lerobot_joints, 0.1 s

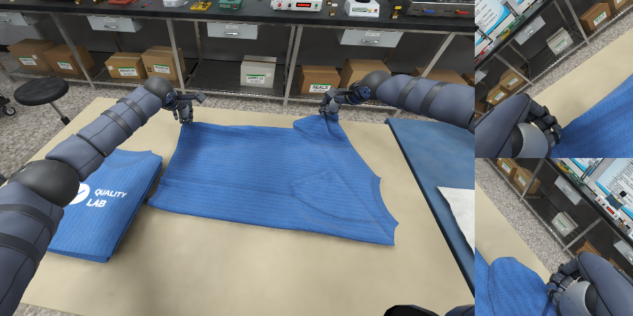R joints 96 54 -112 73 83 -34 23, 690 -394 89, 9 0 -100, 99 6 9, 0, tips 17 50 119, 21 61 126, 5 54 124, -13 51 121, -28 53 109. L joints 70 17 -64 59 46 -61 28, 739 95 70, 3 -1 -100, -98 21 -3, 0, tips 17 -50 120, 20 -62 126, 4 -55 124, -12 -51 122, -28 -53 110. Torso joints 641. Base. Head -7 49. Camera 128 -10 550, 66 -8 -75, -12 -99 0
{"right_j1.pos": 95.7, "right_j2.pos": 54.5, "right_j3.pos": -111.9, "right_j4.pos": 72.9, "right_j5.pos": 82.7, "right_j6.pos": -34.1, "right_j7.pos": 22.9, "right_grip.pos": 0, "right_thumb_x.pos": 17.5, "right_thumb_y.pos": 50.5, "right_thumb_z.pos": 119.1, "right_index_x.pos": 21.0, "right_index_y.pos": 60.9, "right_index_z.pos": 126.2, "right_middle_x.pos": 4.8, "right_middle_y.pos": 54.0, "right_middle_z.pos": 124.4, "right_ring_x.pos": -12.8, "right_ring_y.pos": 50.9, "right_ring_z.pos": 121.5, "right_little_x.pos": -28.0, "right_little_y.pos": 53.2, "right_little_z.pos": 109.5, "left_j1.pos": 69.9, "left_j2.pos": 16.8, "left_j3.pos": -64.5, "left_j4.pos": 59.2, "left_j5.pos": 46.0, "left_j6.pos": -60.8, "left_j7.pos": 28.5, "left_grip.pos": 0, "left_thumb_x.pos": 16.7, "left_thumb_y.pos": -50.3, "left_thumb_z.pos": 119.9, "left_index_x.pos": 19.6, "left_index_y.pos": -61.7, "left_index_z.pos": 126.4, "left_middle_x.pos": 3.8, "left_middle_y.pos": -54.8, "left_middle_z.pos": 124.3, "left_ring_x.pos": -12.2, "left_ring_y.pos": -51.2, "left_ring_z.pos": 121.9, "left_little_x.pos": -27.9, "left_little_y.pos": -53.2, "left_little_z.pos": 109.6, "t1.pos": 641.0, "forward.pos": 0.0, "left.pos": 0.0, "turn_left.pos": 0.0, "pan.pos": -6.9, "tilt.pos": 48.7}

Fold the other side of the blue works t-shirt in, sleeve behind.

{"right_j1.pos": 100.7, "right_j2.pos": 56.4, "right_j3.pos": -115.3, "right_j4.pos": 78.6, "right_j5.pos": 78.4, "right_j6.pos": -36.5, "right_j7.pos": 30.9, "right_grip.pos": 0, "right_thumb_x.pos": 20.5, "right_thumb_y.pos": 75.4, "right_thumb_z.pos": 102.6, "right_index_x.pos": 19.6, "right_index_y.pos": 34.1, "right_index_z.pos": 114.2, "right_middle_x.pos": 5.1, "right_middle_y.pos": 44.4, "right_middle_z.pos": 119.6, "right_ring_x.pos": -12.8, "right_ring_y.pos": 50.9, "right_ring_z.pos": 121.5, "right_little_x.pos": -27.9, "right_little_y.pos": 53.2, "right_little_z.pos": 109.5, "left_j1.pos": 69.7, "left_j2.pos": 18.4, "left_j3.pos": -64.3, "left_j4.pos": 62.5, "left_j5.pos": 45.7, "left_j6.pos": -61.5, "left_j7.pos": 29.4, "left_grip.pos": 0, "left_thumb_x.pos": 21.0, "left_thumb_y.pos": -76.8, "left_thumb_z.pos": 102.7, "left_index_x.pos": 19.8, "left_index_y.pos": -35.1, "left_index_z.pos": 115.1, "left_middle_x.pos": 4.7, "left_middle_y.pos": -44.9, "left_middle_z.pos": 119.7, "left_ring_x.pos": -12.2, "left_ring_y.pos": -51.9, "left_ring_z.pos": 121.9, "left_little_x.pos": -27.9, "left_little_y.pos": -53.2, "left_little_z.pos": 109.6, "t1.pos": 640.5, "forward.pos": 0.1, "left.pos": 0.0, "turn_left.pos": 0.0, "pan.pos": -6.8, "tilt.pos": 48.7}
